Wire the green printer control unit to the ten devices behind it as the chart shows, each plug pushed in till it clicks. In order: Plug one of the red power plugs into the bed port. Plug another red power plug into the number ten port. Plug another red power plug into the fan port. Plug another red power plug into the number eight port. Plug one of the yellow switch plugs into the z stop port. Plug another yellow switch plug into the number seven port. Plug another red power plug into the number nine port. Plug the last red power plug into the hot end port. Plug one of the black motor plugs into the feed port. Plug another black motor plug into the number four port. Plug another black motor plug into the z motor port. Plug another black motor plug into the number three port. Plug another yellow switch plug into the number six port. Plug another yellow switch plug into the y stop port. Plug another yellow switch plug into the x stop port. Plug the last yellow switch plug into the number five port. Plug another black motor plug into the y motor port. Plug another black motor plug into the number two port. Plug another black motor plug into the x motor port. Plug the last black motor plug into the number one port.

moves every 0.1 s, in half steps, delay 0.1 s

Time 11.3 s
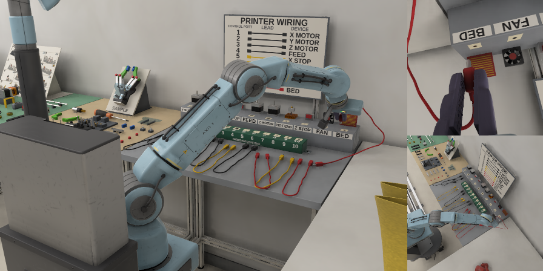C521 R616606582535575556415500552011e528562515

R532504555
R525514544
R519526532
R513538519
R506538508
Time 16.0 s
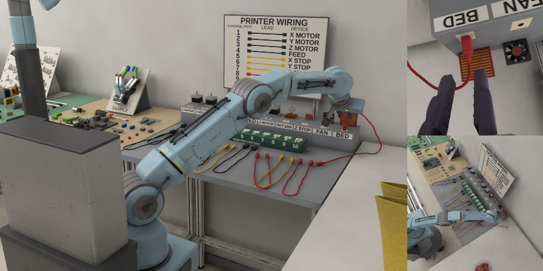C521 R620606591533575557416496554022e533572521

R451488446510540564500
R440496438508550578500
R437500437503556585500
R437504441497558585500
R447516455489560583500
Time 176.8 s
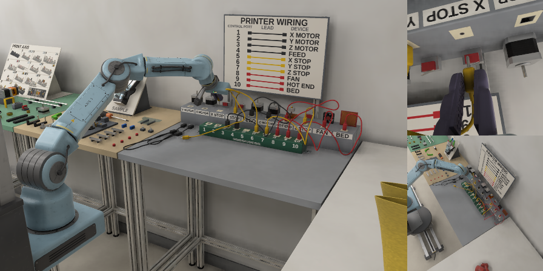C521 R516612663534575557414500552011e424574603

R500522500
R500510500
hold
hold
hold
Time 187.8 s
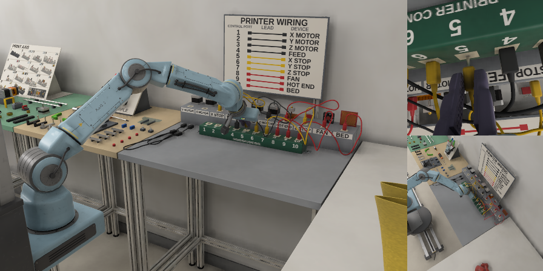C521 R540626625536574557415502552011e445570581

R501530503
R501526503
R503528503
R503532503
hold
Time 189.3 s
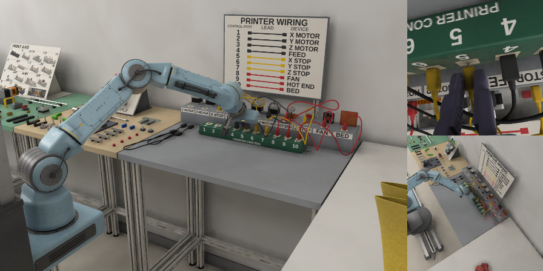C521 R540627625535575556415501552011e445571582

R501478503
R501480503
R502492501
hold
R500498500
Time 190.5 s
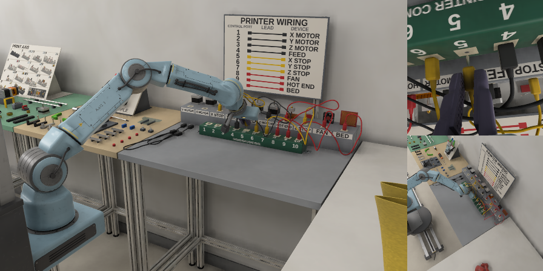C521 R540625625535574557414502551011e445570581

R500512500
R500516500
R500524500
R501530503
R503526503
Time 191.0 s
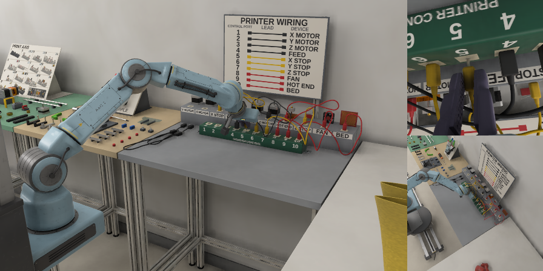C521 R540627625536574557414502551011e445570581

R503526503
R503530503
hold
R503528503
R503524503
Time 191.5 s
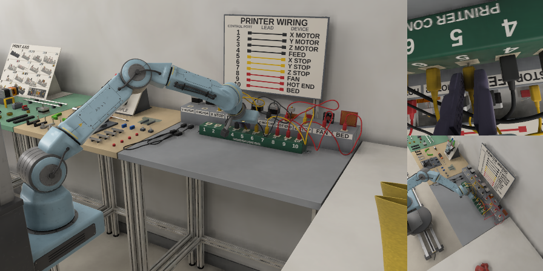C521 R540628625536573558414502551011e445570581

R503518503
R503512503
R503508503
hold
hold
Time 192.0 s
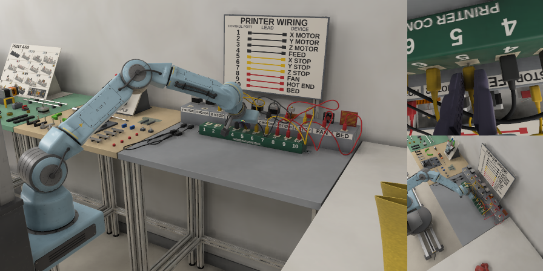C521 R540628625535574557414502551011e445571581

R503502503495500503500
R503498503492500506500
hold
hold
R502504501
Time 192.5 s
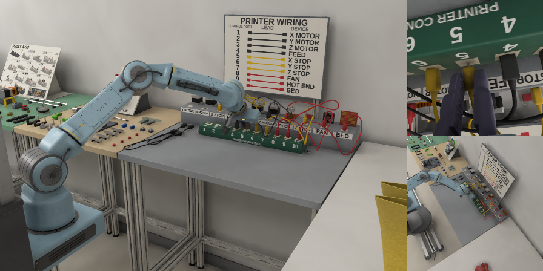C521 R540627625533578554414501551011e446572582

R502510501
R502516501
R501522503
R501524503
R501526503
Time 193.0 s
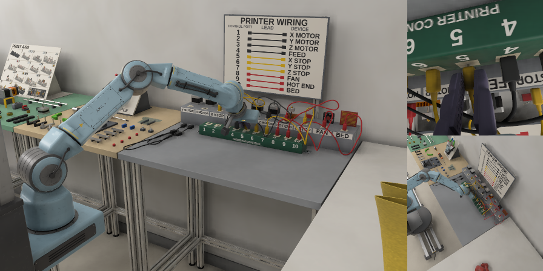C521 R540628625534577555414502551011e446572582

R501520503
hold
R501514503
R501506503
R502502501
R502498501
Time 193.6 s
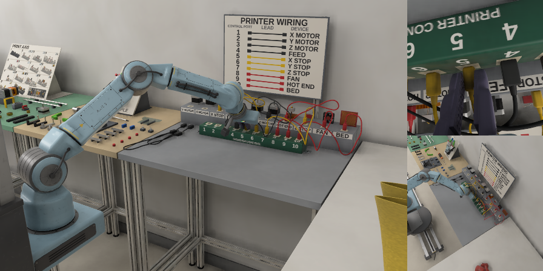C521 R540629625534577554414501551011e446572582

hold
hold
R502506501
R502512501501500498511
R502506501
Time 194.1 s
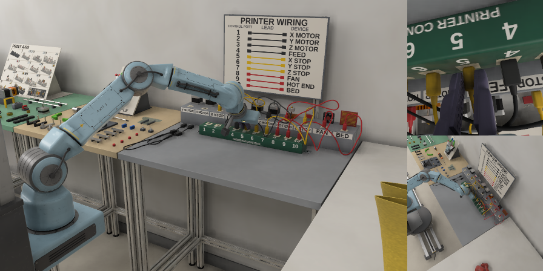C521 R540629625534577554414501551013e446572582

R502500501e497504508
R500490500
R497492501
R493490496
R490480491
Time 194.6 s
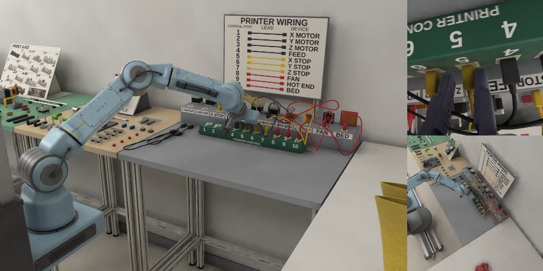C521 R540628625534577554414502551022e445572583

R490462484
R489452482
R489448484499502502500
R489452490501506504500
R486462498509516511500
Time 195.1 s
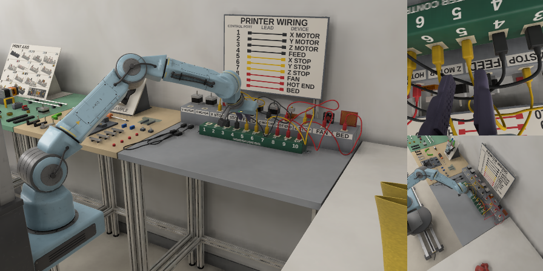C521 R537616621534577554415500553022e441565580

R479472501516528522512
R466486506522544535500
R454494510529558545500
R444498517534566551500e450480524
R436500521536568556500e445480526
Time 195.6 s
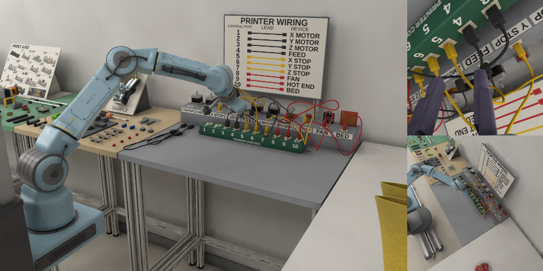C521 R527612623532575557452461578034e431559583

R431504524536568558500e444482524
R431508524533568559500e444482522
R432518528533568559500e446490524
R432528532534568562500e449496527
R435534538534568564500
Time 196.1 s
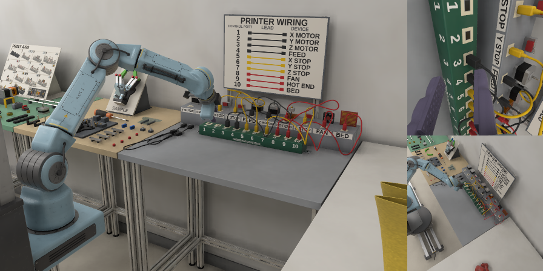C521 R508616630529572563534431564034e416555589

R440534541532566563500
R441536546532566563500
R444536547532564563500
R453532552531564565500
R469524557529562564500
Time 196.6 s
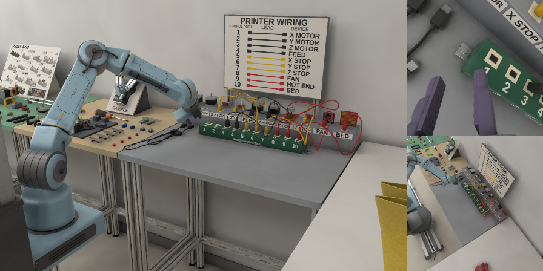C521 R493625643526569568592461504034e406558598

R484514560525554557500e489532534
R494508561522544549500e496534532
R502504545513528532500
R503500528508514515500
R502498513504506506500
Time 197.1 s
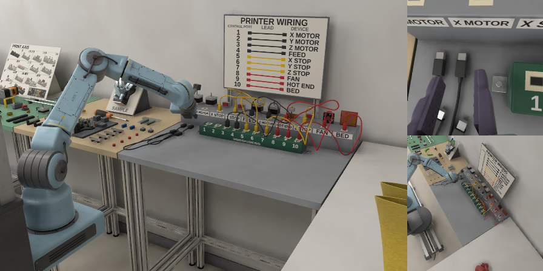C521 R491627656524567570595499468034e404565604

hold
hold
R498508506500506500491
R494516511498514499500
R490528518498522499500
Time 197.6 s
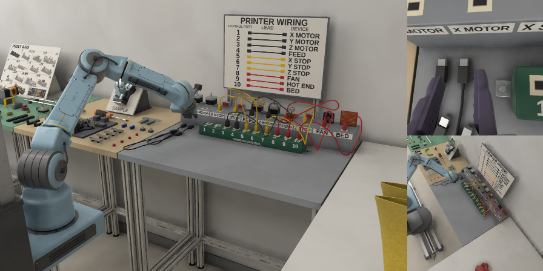C521 R491629657528567569593500463034e402567606

R490536518500528500500
R491544514500522500500
R496542507
R500532500500504500500
R500520500500502500493
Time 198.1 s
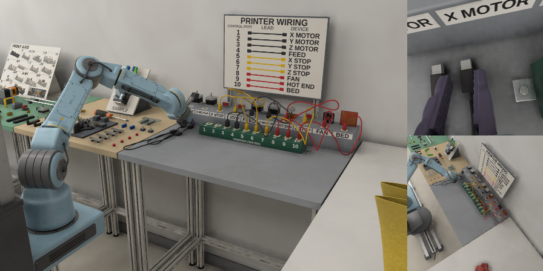C521 R490639660537567564586500449025e397573612

R497510501
R497504503
hold
R497500501
R500498500500500500481
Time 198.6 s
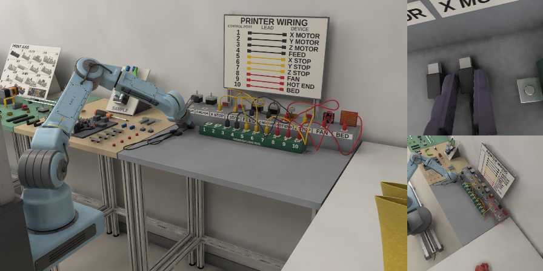C521 R489640661537567564586500449018e397574613

R500498500
hold
hold
hold
hold
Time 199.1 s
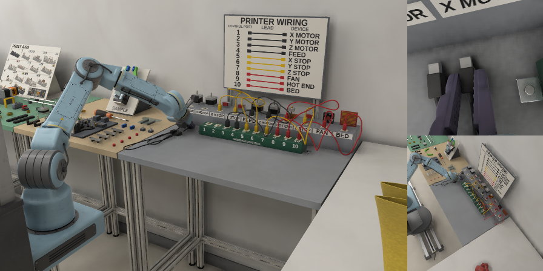C521 R489640661537567564586500449014e397574613

R499490497e494498500
R495474496
R485450487
R477430475
R464410463
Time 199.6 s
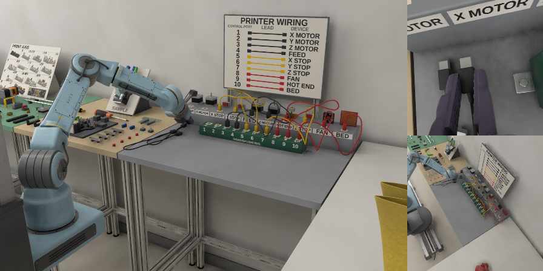C521 R486630658537567564586500449014e393567608

R456398454499498497500e448422441
R450392448493490489500e445422431
R449394450485478480500e446424421
R453396451477464467500
R459398457471450455500
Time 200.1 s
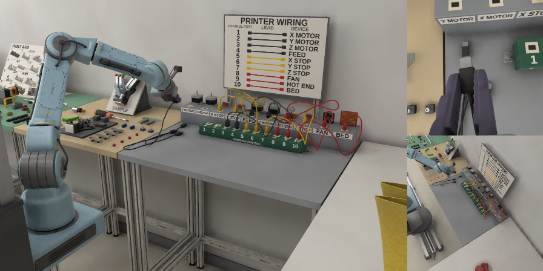C521 R473602644537568563592482465014e379546588

R470414469465440446500
R483428482461432441500
R492452493459430440500
R498476499459432440500
R499492502461432441500
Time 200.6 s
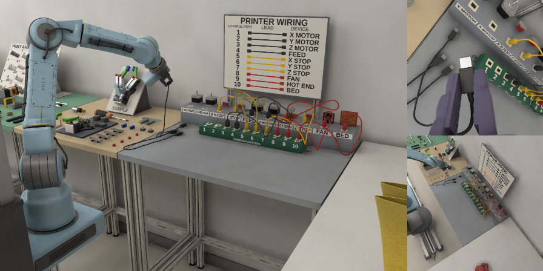C521 R469587640537570561569435533014e379536572

R500498500462430443500
R502500501462430443500
R504500508462430443500
R508500521462428443500e519504506
R513502538464430444500
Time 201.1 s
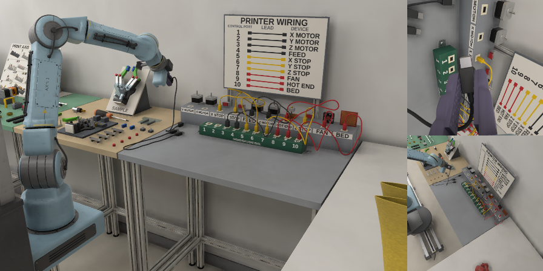C521 R470586642535572560492439579014e385534567

R520504559462428443500
R529504573463430446500
R533508587466434449500
R533512593471440455500
R534526594480454466500
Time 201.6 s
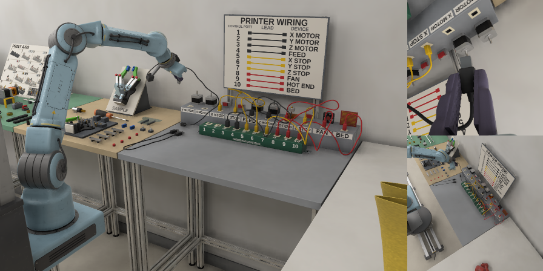C521 R476587659534574557428482567014e394541579

R535542592487468477500
R529556579494484487500e537564567
R522566562
R515574543
R508576526
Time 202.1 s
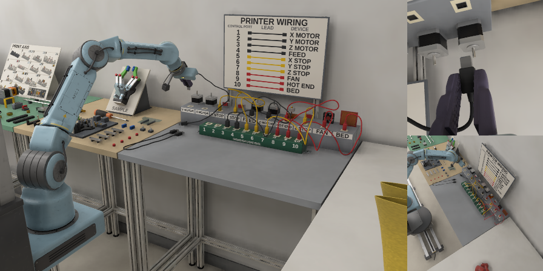C521 R484603681534575557414500551014e406559598

R501564509
R499552502
R500534500
R500520500
R500508500
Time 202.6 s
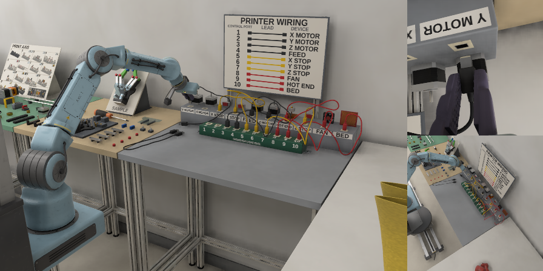C521 R484615683534574557415499552014e408562600

hold
hold
R499504497501500498500
R500508494
R499510496503500499500
R501508498
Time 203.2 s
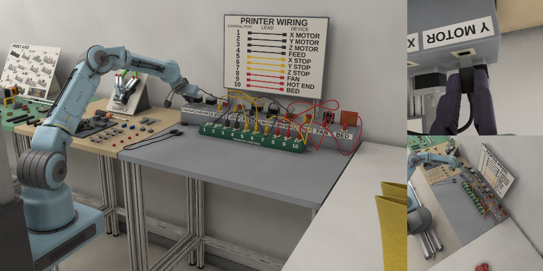C521 R484617682535573558415500552014e408561599

R500510500
R500512500
R500514500
R498518499
R500522500
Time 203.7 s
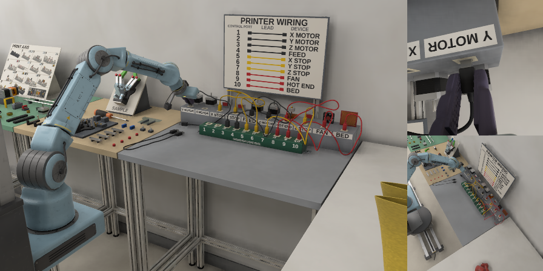C521 R485619682536573559415500552014e408561599

R500522500
R500526500
R500526500
R500520500
R500518500
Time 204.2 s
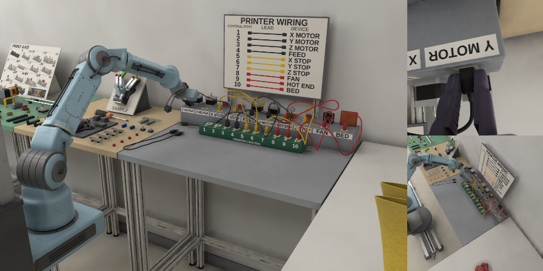C521 R485621682536572559415500552014e409561599

R500514500
R500508500
R500502500
R500498500
hold
hold
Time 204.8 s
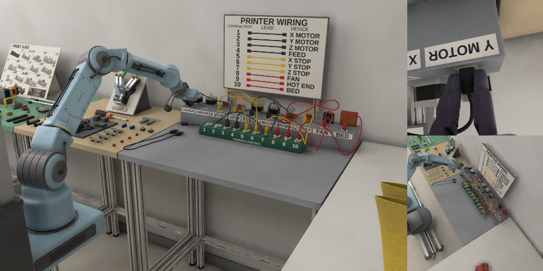C521 R485621682535573558415500552014e409562600

hold
hold
R498496499
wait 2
R498504499
R498510499500500500511
R498506499
R498500499
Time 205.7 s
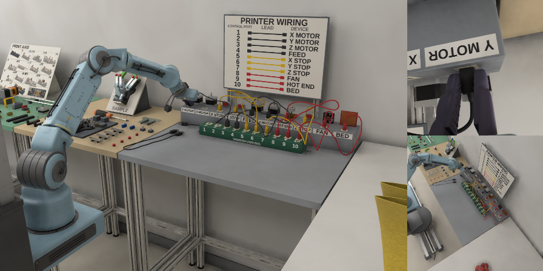C521 R484621682535573558415500552021e409562600

R500492500
R496494499
R493490496e488494498
R490476486e484486492
R487460481
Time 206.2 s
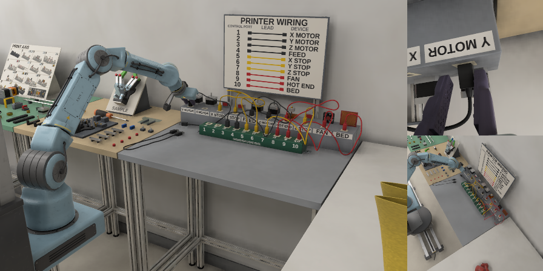C521 R483619681535573558415500552025e407561599

R488446479
R490444484501500503500
R494450492502504507500
R500462494510514522500
R501470496518526540506
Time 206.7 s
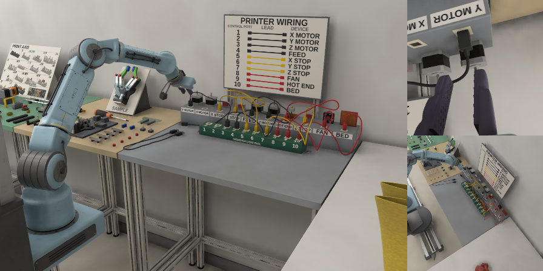C521 R481605677532574559417492556025e404555594

R507486492524540561500
R507496492526548574500
R509500490524550582500
R512502489520552587500
R512506489514552587500
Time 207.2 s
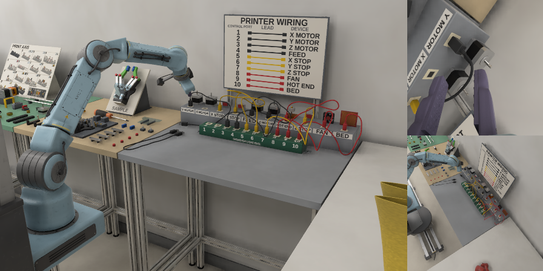C521 R482603675511574566464441573031e411556593

R513508487509552587500e546530509
R513526487503550587500e546538513
R512546489498548590500
R514564490491548592500
R512570489488546589500
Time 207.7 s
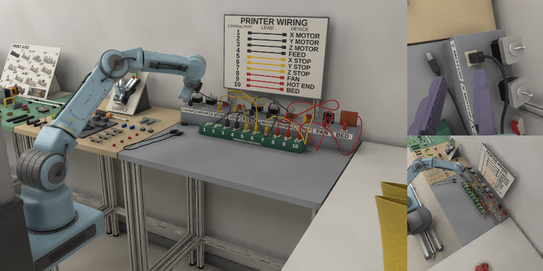C521 R486611671481569570559451565031e426568596

R509572490484540581500
R505568491483532570500
R504554495488522549500
R501532498494512523500
R501514498497504509500
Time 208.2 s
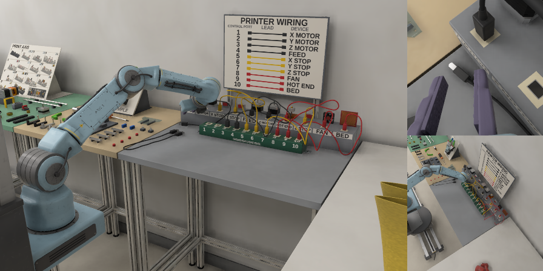C521 R487626670463562570588499547031e435579598

R500506500
hold
hold
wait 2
R500502500
hold
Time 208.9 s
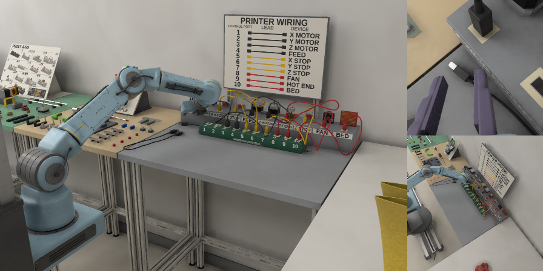C521 R487627670463562569588500547031e436580598

hold
hold
R495500503501496492495
R489502507499490483500
R480506510499482470500
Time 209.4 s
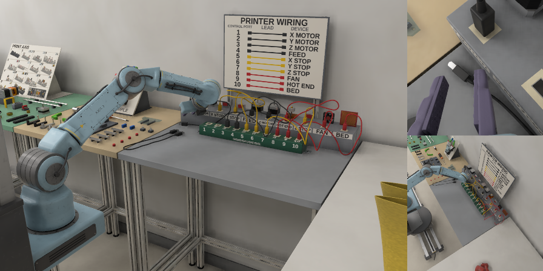C521 R486627670464564568586495550026e434579599

R477514513498476461500
R475520513497476463500
R482524509499480472500
R491526503499488483500
R495526503
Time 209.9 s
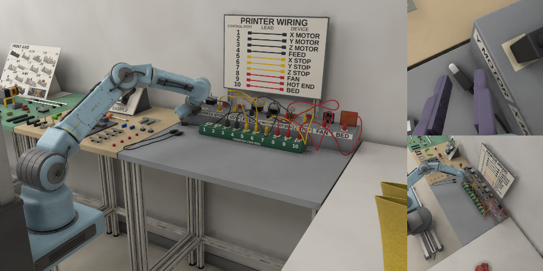C521 R481633673471573562571473565026e428577602

R497526501e494510511
R501522498500500500500
R500514500
R500510500
R498506499500502500500
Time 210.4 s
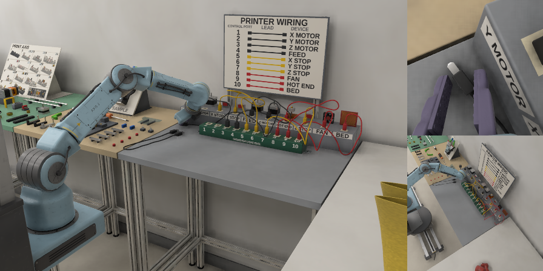C521 R481638673472574561571473565026e427579603

R497502497500506500490
R496500492497520503500
R494502487496534511500
R494506485498542525500
R498510487501546536500
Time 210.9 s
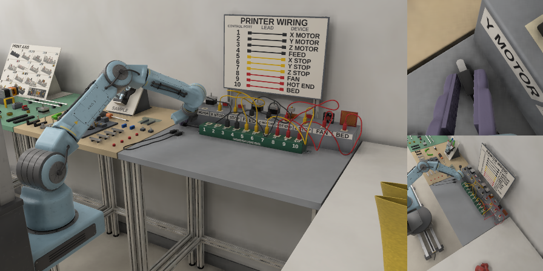C521 R480638671479572566586481548017e422574604

R501510492505534537500
R499506496510518533500
R501502498510508520500
R500500500508502509492
R497500501504500501492
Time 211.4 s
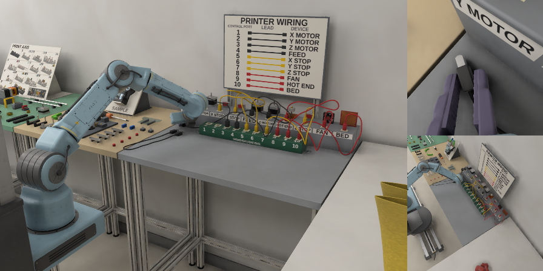C521 R480640670475562574595501532015e425575602

R498500499500500500493
R498500499500500500494
R498502499500500500494
R500500500500500500494
hold
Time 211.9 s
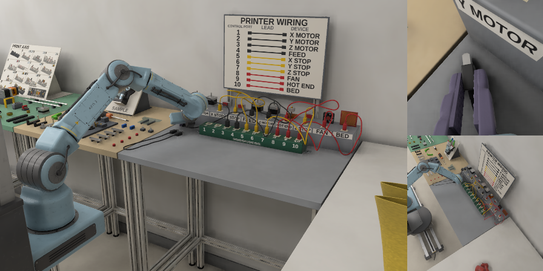C521 R479640670475562575595501532011e425575602

R500498500
R500488500
R500474500499500497500
R500452500497500495500e482482496
R505436497493498489500
R518432489475494467500
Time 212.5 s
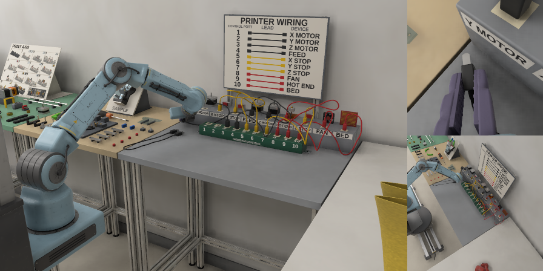C521 R480630669477565573595497532011e422571601

R535434476458488442500
R552434463445482431500
R574434449435480428500
R585450442427478434500
R588464436419474438500e517552531
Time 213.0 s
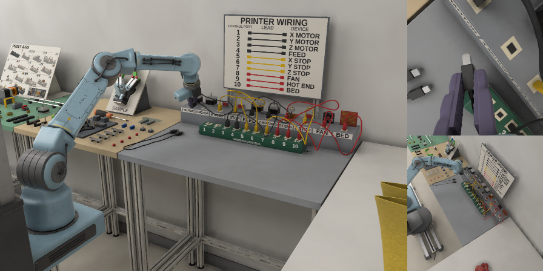C521 R495613658517594529576469557011e416570603

R587486434414474446500e529568533
R579502440414474455500e534576532
R567520450423480466500
R547534465440486476500
R526546479466492487500
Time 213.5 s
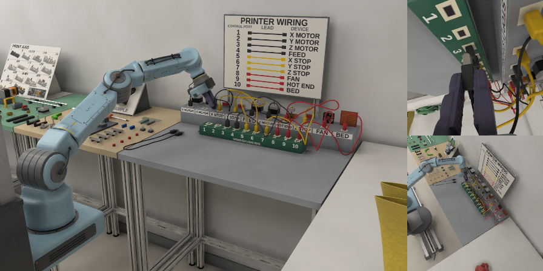C521 R513613644549583475555493584011e423585609

R509552490487498496500
R501540496
R500526500
R500512500
hold
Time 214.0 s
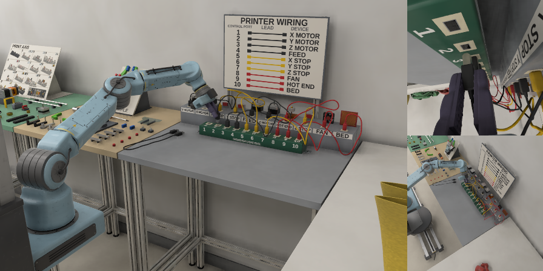C521 R515623642553579467553500585011e422592613

R500502500
hold
hold
R501504498503500499500
R501510496
R501510498503500499500
